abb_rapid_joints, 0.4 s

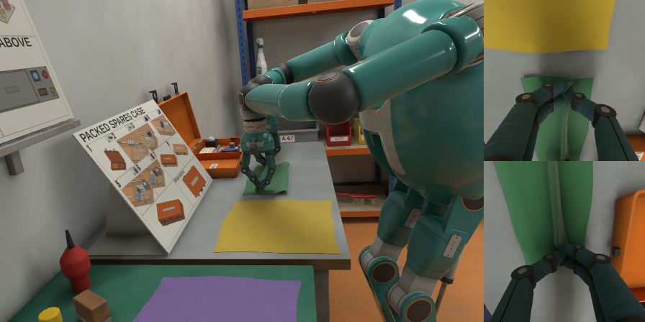R joints 64 55 -58 115 70 -92 88, 412 -171 32, 3 -1 -100, 95 -31 3, 0, tips 0 -8 145, 12 3 146, -12 2 146. L joints 82 31 -70 88 -105 88 54, 461 15 30, -1 -1 -100, 95 -32 -1, 0, tips 0 7 145, 12 -6 147, -12 -6 148. Torso joints 465. Base. Camera 601 974 400, -9 -95 -30, -99 13 -9
T_ROB_R: MoveAbsJ [64.5,54.8,-57.9,114.8,69.7,-91.5,87.7], vmax, fine, tool0;
T_ROB_R: g_MoveTo 0.0;
T_ROB_R: Set_thumb [0.0,-7.8,144.7];
T_ROB_R: Set_index [11.5,2.8,146.1];
T_ROB_R: Set_middle [-11.5,2.4,145.8];
T_ROB_L: MoveAbsJ [82.1,30.5,-69.8,88.4,-105.2,87.6,54.4], vmax, fine, tool0;
T_ROB_L: g_MoveTo 0.0;
T_ROB_L: Set_thumb [0.0,7.4,145.4];
T_ROB_L: Set_index [11.5,-5.9,147.0];
T_ROB_L: Set_middle [-11.5,-5.6,147.6];
Set_torso [464.9];
Set_base [0.0,0.0,0.0];

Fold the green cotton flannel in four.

T_ROB_R: MoveAbsJ [64.1,54.8,-58.2,114.3,69.1,-91.0,87.1], vmax, fine, tool0;
T_ROB_R: g_MoveTo 15.2;
T_ROB_R: Set_thumb [0.0,-17.6,145.5];
T_ROB_R: Set_index [11.5,16.6,147.0];
T_ROB_R: Set_middle [-11.5,16.4,146.7];
T_ROB_L: MoveAbsJ [81.9,30.3,-70.1,87.7,-105.9,87.2,54.0], vmax, fine, tool0;
T_ROB_L: g_MoveTo 14.7;
T_ROB_L: Set_thumb [0.0,17.6,145.9];
T_ROB_L: Set_index [11.5,-14.9,147.0];
T_ROB_L: Set_middle [-11.5,-16.3,147.1];
